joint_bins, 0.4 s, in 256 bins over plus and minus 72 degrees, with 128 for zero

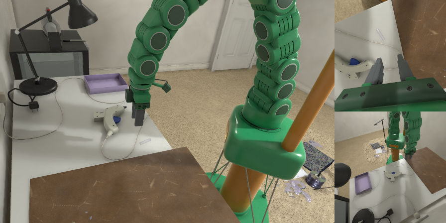R joints -39 9 6 27 -14 15 6, 502 313 904, 0 0 -100, -60 80 0, 36. Camera 265 943 1388, 18 -82 -54, -94 -30 15

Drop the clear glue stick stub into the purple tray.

135 130 129 134 114 119 106 99
